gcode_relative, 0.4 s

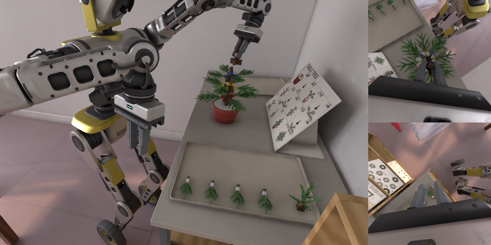R 396 -252 1050, -2 -16 -99, -99 12 0, 25. L 382 400 1105, -20 -46 -86, -92 40 0, 17. Base. Camera 689 -515 1376, -44 70 -56, 84 54 1

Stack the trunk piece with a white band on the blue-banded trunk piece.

T2 G91 G1 X-2.7 Y-8.5 Z-0.2 A0.2 B0.1 C0.0 S0.2
